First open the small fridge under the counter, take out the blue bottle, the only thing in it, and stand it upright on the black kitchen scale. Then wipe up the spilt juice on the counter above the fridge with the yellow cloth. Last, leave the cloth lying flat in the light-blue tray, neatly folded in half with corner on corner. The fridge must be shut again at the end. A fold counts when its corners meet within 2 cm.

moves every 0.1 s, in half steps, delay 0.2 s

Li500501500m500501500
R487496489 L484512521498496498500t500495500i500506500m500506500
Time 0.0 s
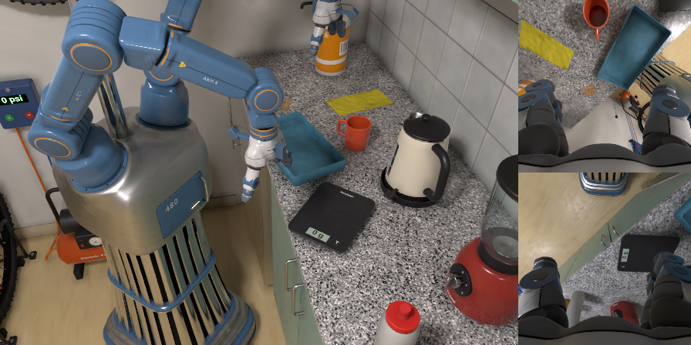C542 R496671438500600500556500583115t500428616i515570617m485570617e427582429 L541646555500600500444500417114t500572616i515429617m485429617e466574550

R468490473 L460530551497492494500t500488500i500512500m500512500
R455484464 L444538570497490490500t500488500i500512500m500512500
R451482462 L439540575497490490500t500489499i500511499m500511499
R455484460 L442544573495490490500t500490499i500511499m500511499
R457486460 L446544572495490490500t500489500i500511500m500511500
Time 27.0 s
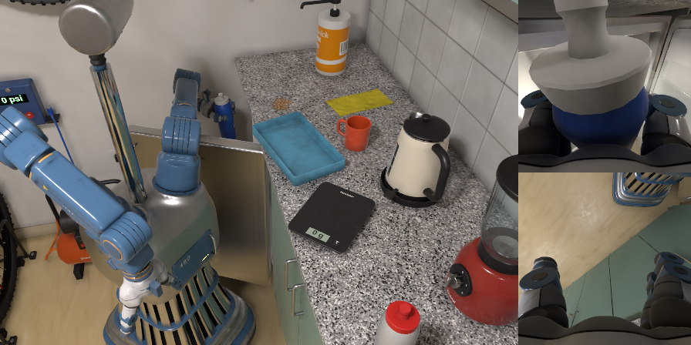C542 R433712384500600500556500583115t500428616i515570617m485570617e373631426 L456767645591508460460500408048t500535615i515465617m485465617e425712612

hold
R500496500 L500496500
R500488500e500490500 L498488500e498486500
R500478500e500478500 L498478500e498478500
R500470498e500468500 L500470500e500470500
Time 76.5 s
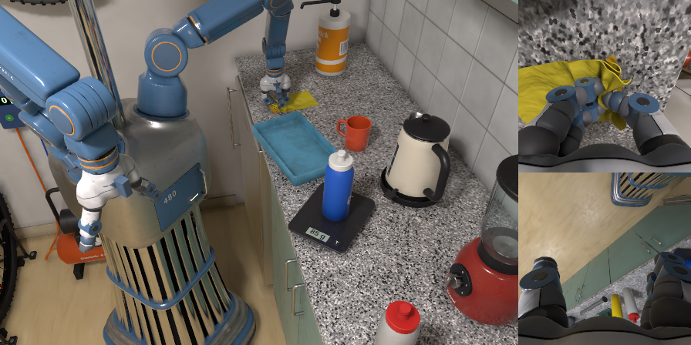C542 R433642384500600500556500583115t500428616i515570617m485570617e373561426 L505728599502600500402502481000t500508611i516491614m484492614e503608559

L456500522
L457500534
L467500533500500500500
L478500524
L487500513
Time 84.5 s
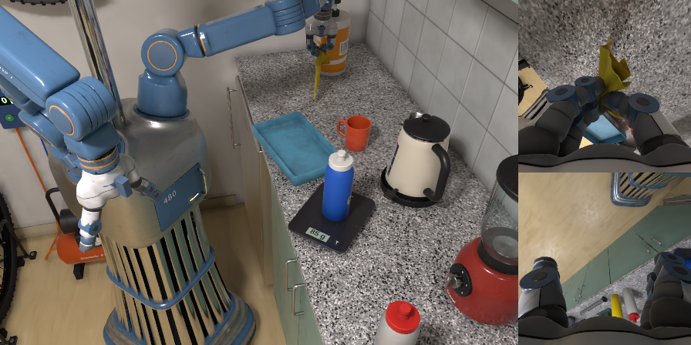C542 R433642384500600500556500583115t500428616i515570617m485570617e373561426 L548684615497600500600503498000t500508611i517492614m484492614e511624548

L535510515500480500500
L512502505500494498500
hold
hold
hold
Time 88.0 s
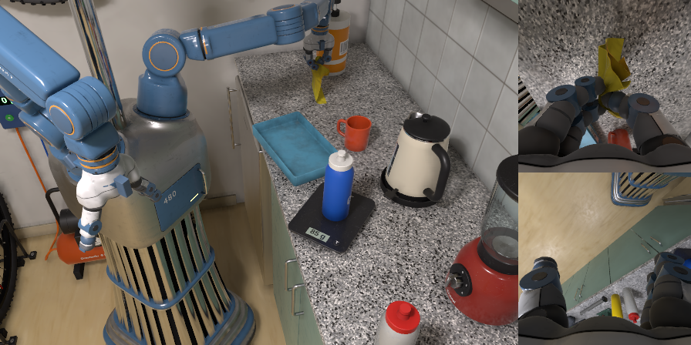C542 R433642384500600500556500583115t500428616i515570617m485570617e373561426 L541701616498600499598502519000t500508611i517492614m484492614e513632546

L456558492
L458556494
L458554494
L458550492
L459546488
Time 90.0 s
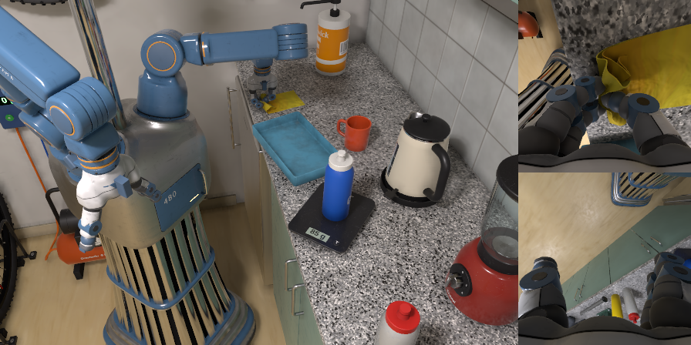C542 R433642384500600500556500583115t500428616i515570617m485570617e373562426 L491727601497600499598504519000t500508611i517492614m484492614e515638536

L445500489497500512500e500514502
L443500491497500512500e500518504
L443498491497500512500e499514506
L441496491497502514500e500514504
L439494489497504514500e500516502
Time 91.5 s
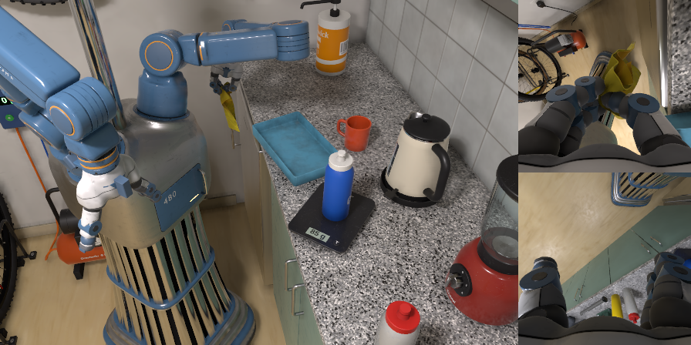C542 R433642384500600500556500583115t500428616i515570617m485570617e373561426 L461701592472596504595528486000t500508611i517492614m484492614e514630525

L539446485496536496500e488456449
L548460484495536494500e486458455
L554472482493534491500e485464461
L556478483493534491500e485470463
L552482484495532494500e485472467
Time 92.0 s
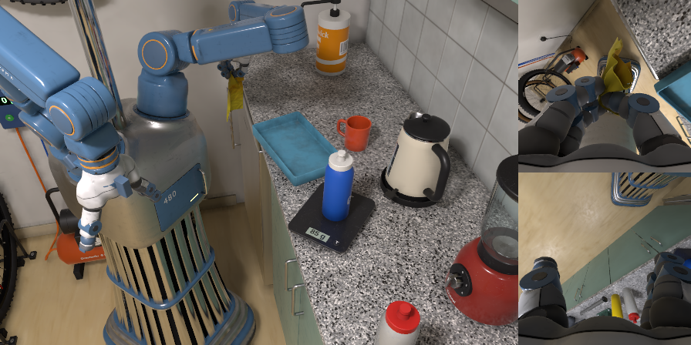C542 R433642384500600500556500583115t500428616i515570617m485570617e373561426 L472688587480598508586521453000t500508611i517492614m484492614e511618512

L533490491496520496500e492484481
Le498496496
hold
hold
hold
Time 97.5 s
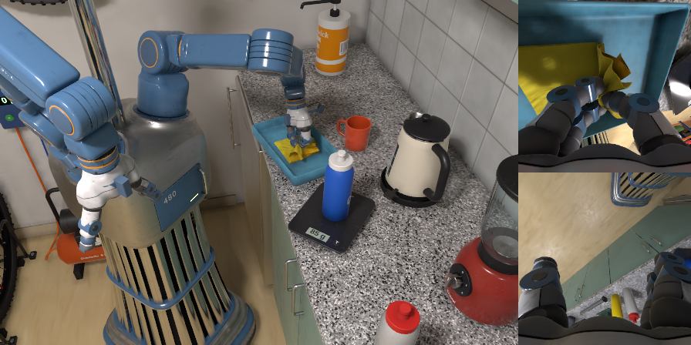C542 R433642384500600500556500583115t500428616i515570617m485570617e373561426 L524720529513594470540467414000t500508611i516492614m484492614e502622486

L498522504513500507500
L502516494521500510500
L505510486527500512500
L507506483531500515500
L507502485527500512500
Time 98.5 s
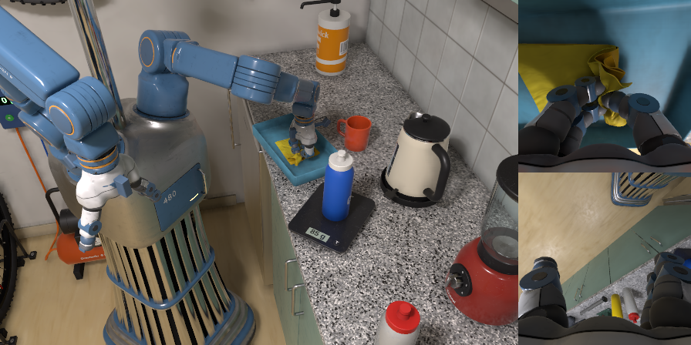C542 R433642384500600500556500583115t500428616i515570617m485570617e373561426 L525726527500600500542500409000t500508611i516492614m484492614e492629472

hold
L505484484494500498500
L510468471490500495500
L513462467488500495500
L513462465488500495500
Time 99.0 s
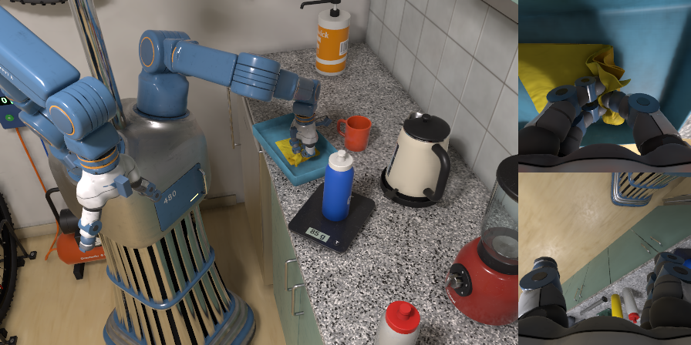C542 R433642384500600500556500583115t500428616i515570617m485570617e373561426 L527723524501600496542496409000t500508611i516492614m484492614e491625472

L515460463490500495500e483472491
L517458461492500495500
L517460461494500498500
L517460459494500498500
L517468459
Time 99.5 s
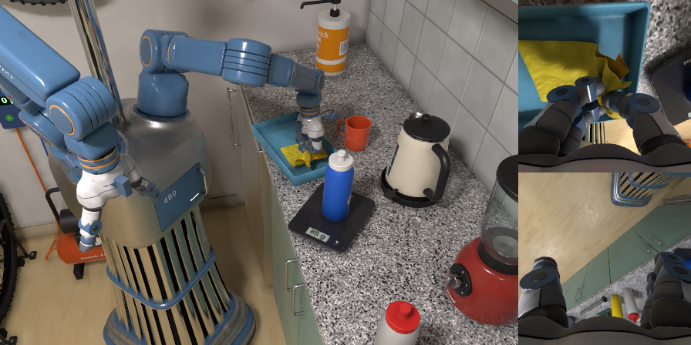C542 R433642384500600500556500583115t500428616i515570617m485570617e373561426 L531712513505599487542486410000t500508611i516492614m484492614e486616470

L517482459
L517500463502500502500
L513516469506500504500e490524481
L512524475508500503500
L510524477508500503500
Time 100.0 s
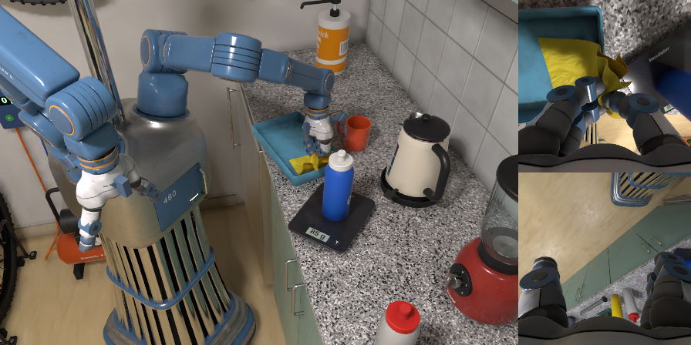C542 R433642384500600500556500583115t500428616i515570617m485570617e373561426 L535709502504599488542487410000t500508611i516492614m484492614e482616466

L507520483506500502500
L505514488504500502500
L502508494
hold
hold
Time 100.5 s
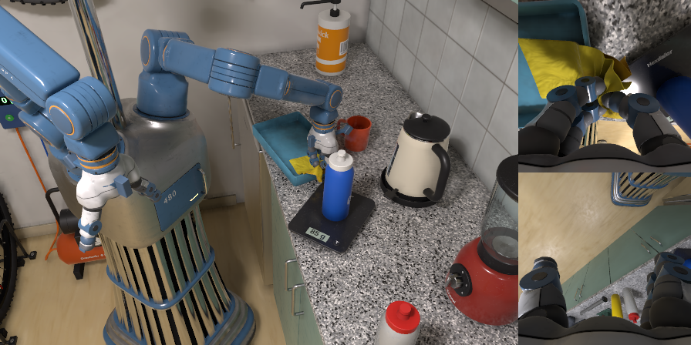C542 R433642384500600500556500583115t500428616i515570617m485570617e373561426 L537714498502600493542493410000t500508611i516492614m484492614e481621464

L498498502
hold
hold
L500500500
L500504500t500501500i499499500m501498500
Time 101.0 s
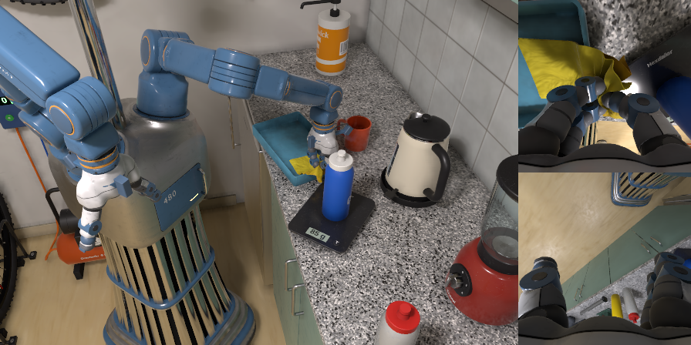C542 R433642384500600500556500583115t500428616i515570617m485570617e373561426 L537714498502600493542493410000t500508611i516492614m484492614e481620464

L500506500t500511503i499490502m501489502
L500504500t500516504i499484503m501483504
L500502500t500517504i499484503m501485503
Lt500513502m500489502
L498494502t500507501m500494501
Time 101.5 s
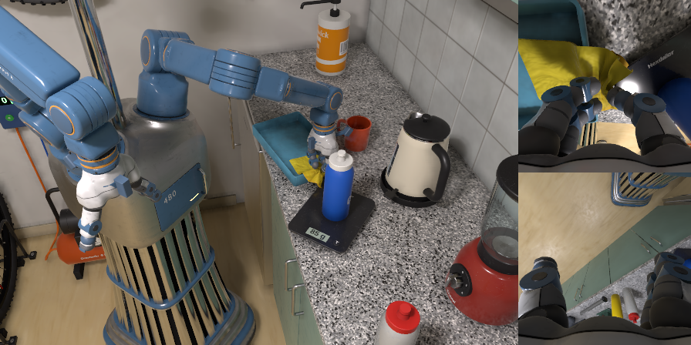C542 R433642384500600500556500583115t500428616i515570617m485570617e373561426 L537715498502600493542493410016t500520615i516481616m484481616e481621464

L498484502
L499474508504500500500
L496470520506500502500e494494498
L491478533506500502500
L486488545504500502500
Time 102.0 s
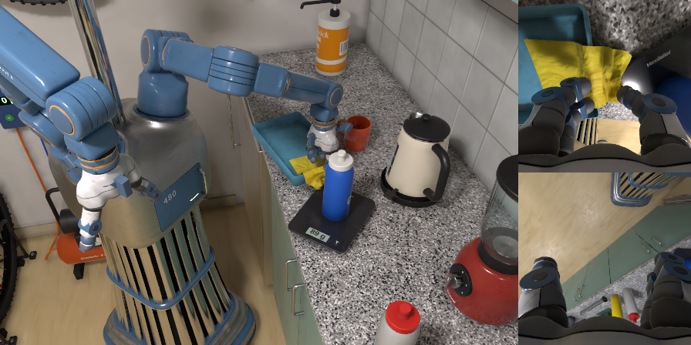C542 R433642384500600500556500583115t500428616i515570617m485570617e373561426 L537710500502600495542495410029t500527616i515475617m485475617e480619463

L483498553504500502500
L483504553504500502500
L486506545504500502500
L489504531
L493502515
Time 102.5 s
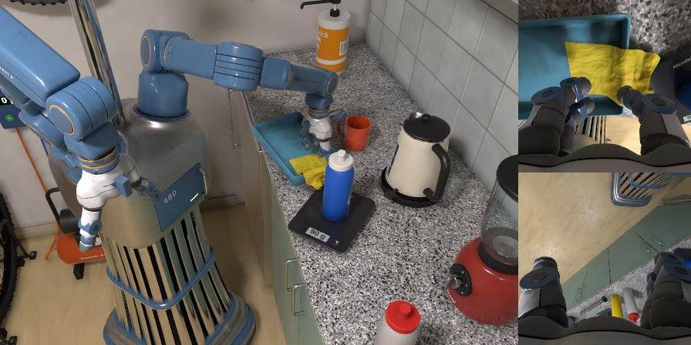C542 R433642384500600500556500583115t500428616i515570617m485570617e373561426 L533710513500600499542499409029t500527616i515475617m485475617e484618467

L498500504
hold
hold
hold
hold
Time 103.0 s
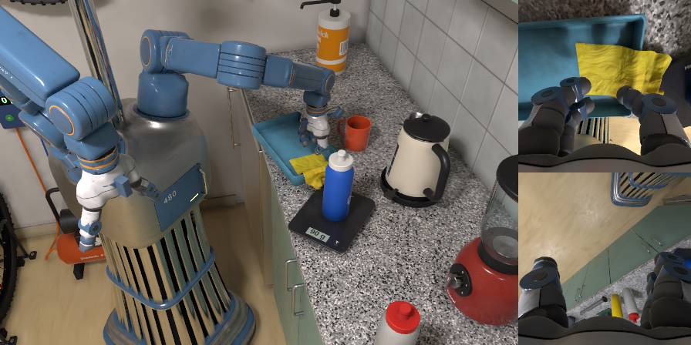C542 R433642384500600500556500583115t500428616i515570617m485570617e373561426 L532710515500600500542500409029t500527616i515475617m485475617e485618468

hold
hold
L498504504t500496500i500505500m500505500
L495514512498498498500
L494522518496498498500t500496500i500505500
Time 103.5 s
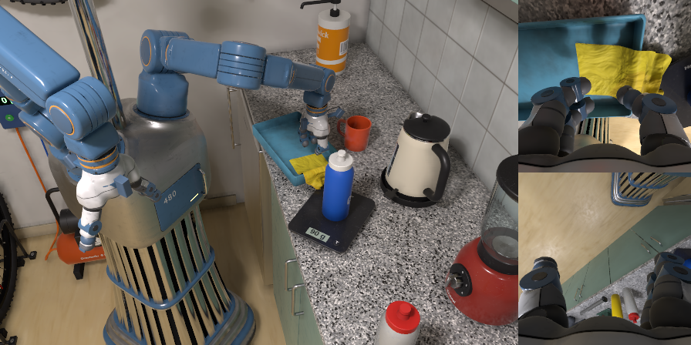C542 R433642384500600500556500583115t500428616i515570617m485570617e373561426 L532710515500600500542500409028t500526616i515475618m485475617e485618468

L494524522496498498500t500495500i500506500m500505500
L494526520496496498500i500506500m500505500
L494524520496496498500t500495500i500506500m500505500
L495524514496498500500t500495500i500506499m500506499
L497524508t500495500i500507502m500506500
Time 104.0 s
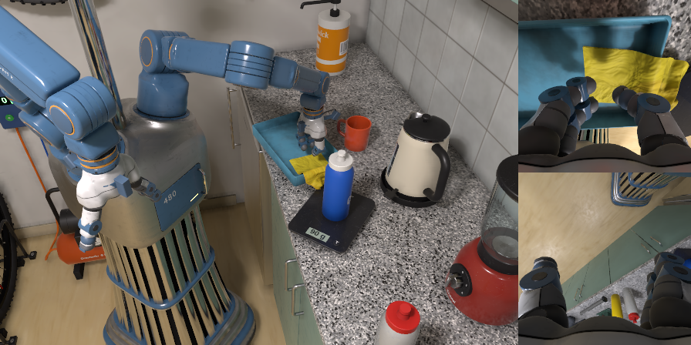C542 R433642384500600500556500583115t500428616i515570617m485570617e373561426 L531717521502600496545496411015t500520616i515482618m485482618e490620472

L498524504t500495500i500507502m500507502
L498522500t500495500i500508501m500506503
L500516500t500495500m500507501
L500508500t500495500i500506498m500507499
L500504500t500495500
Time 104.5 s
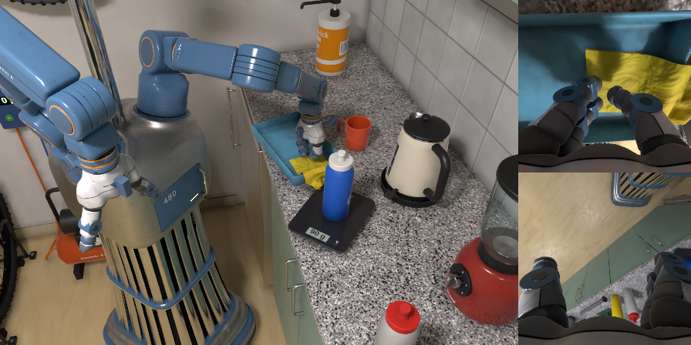C542 R433642384500600500556500583115t500428616i515570617m485570617e373561426 L531723522501600495545495411002t500513616i515490621m485488621e493624474

L500504500t500498499i500501499m500502499
Lt500497498i500503499m500503499
L500504500t500495496i500504498m500505498
Li500504498
hold
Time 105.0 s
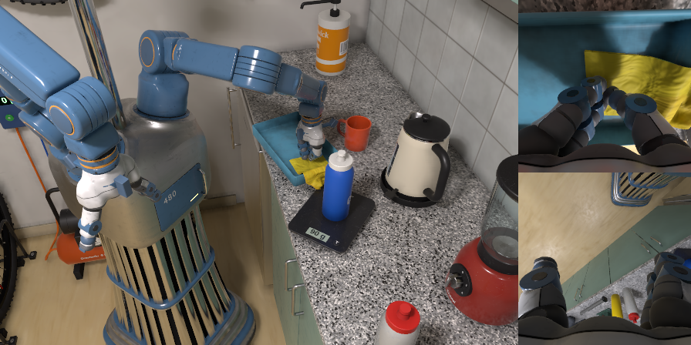C542 R433642384500600500556500583115t500428616i515570617m485570617e373561426 L531725522502600495545495411000t500509615i515494619m485494619e493625474

Lt500498500i500502499m500502499
Lt500500501i499500500m500499500
hold
L496502502500500498500i500501500
L494508505m501500500
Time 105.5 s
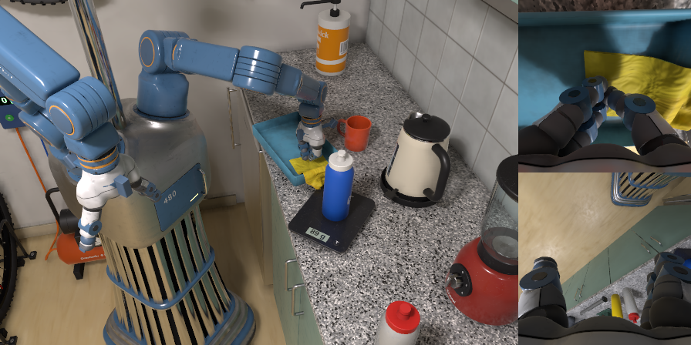C542 R433642384500600500556500583115t500428616i515570617m485570617e373561426 L531725522502600495545495411000t500508615i515495618m484496618e493625474

L494510505
L496506504t500496499i500504498m501502499
L498504502t500494498i499504498m500504498
Lt500493497i499505498m500505498
L498502502t500493496i499505497
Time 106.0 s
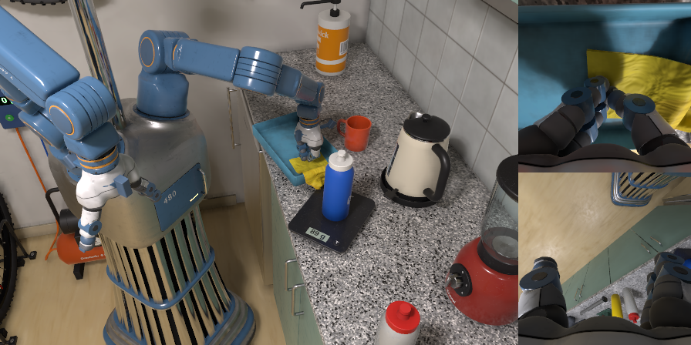C542 R433642384500600500556500583115t500428616i515570617m485570617e373561426 L530726523503600495545495411000t500507615i516496618m484496618e493625474

L496502506t500493496m501505497
L493504511
L491504517t500494497
L488504521
L488504523
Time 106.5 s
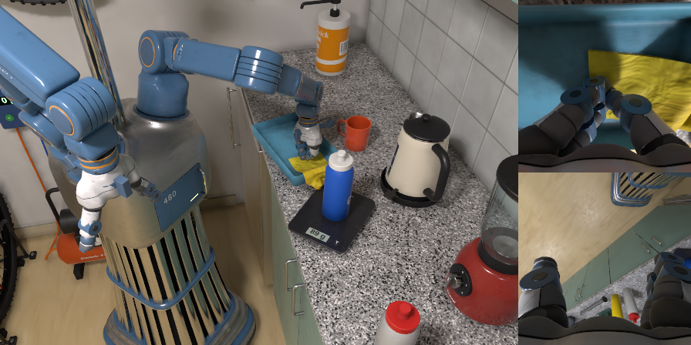C542 R433642384500600500556500583115t500428616i515570617m485570617e373561426 L529726525503600495545495411000t500506615i516497617m484496618e494625475

L492504519500500500500
hold
hold
L498504502
hold
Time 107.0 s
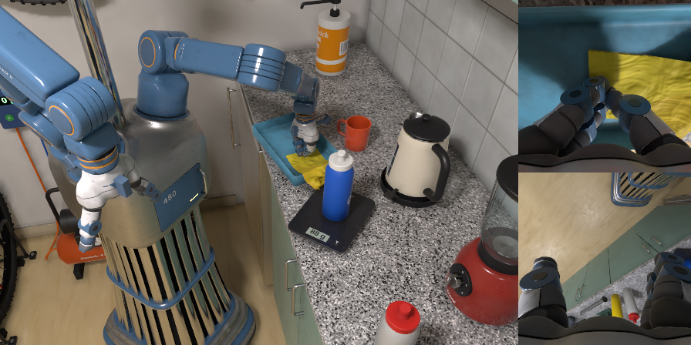C542 R433642384500600500556500583115t500428616i515570617m485570617e373561426 L527726528503600495545494411000t500505615i516496617m484496618e496625477

hold
hold
hold
hold
hold
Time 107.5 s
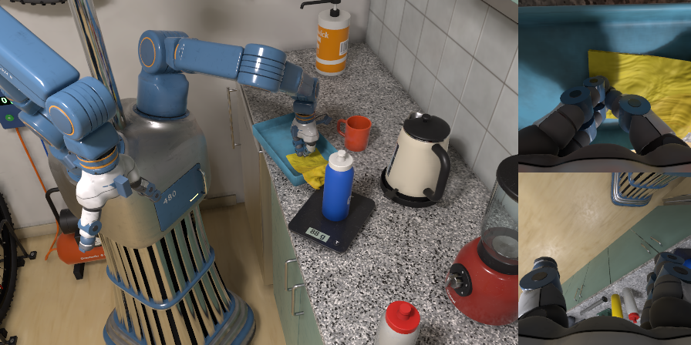C542 R433642384500600500556500583115t500428616i515570617m485570617e373561426 L527726528503600495545494411000t500505615i516496617m484496618e496625477

L493504511
L486502525502502500500
L483504533
L483504535502500502500
L481504535504500502500
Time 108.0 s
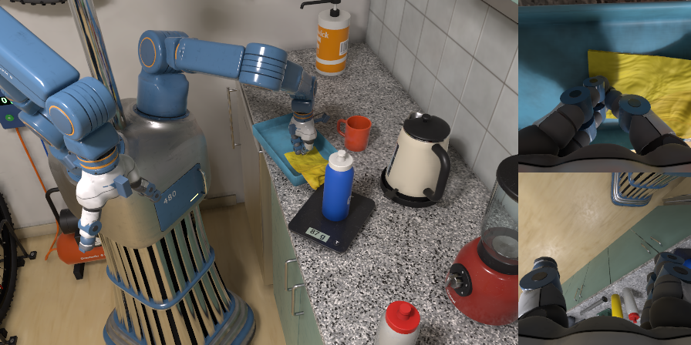C542 R433642384500600500556500583115t500428616i515570617m485570617e373561426 L525726532503600496544495410000t500505615i516496618m484496618e497625479

L481504535
L481504535502500502500
L481504535502500502500
L483504535502500502500
L483504535504502502500
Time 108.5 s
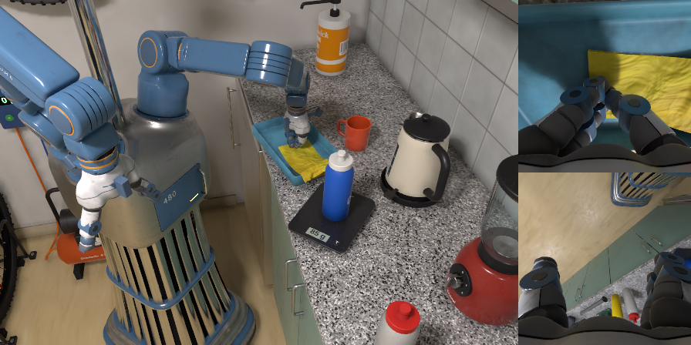C542 R433642384500600500556500583115t500428616i515570617m485570617e373561426 L520726541501600498544498410000t500505615i516496617m484496618e500626483

L481502537
L481502535502500502500
L481504535502500502500
L481502535
L484502529502500502500
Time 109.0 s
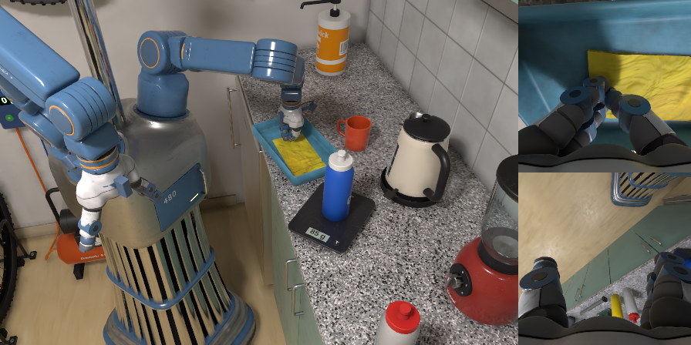C542 R433642384500600500556500583115t500428616i515570617m485570617e373561426 L516726550500600500543500410000t500505615i516496617m484496618e504627488

L488502523
L493502515502500500500
hold
hold
L498484500
